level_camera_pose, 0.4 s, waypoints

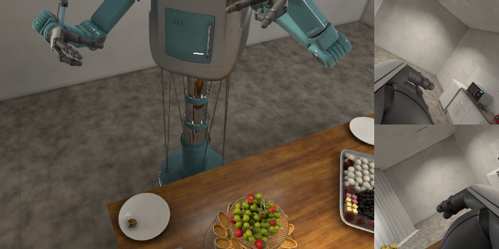R -266 423 711, 93 22 -28, -23 -22 -95, 96, tips 15 -12 123, 21 106 124, 4 106 125. L 134 291 639, -82 20 -54, -53 9 84, 72, tips 15 12 123, 16 -105 124, 6 -43 76. Camera 1077, 0 70 71, 100 0 0
R433606428593522472477478405096t500500500i500500500m500500500 L534573410418520446447509584072t500500500i500500500m500500500

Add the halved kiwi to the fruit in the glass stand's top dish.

L529575408417523449449507586071m500500498
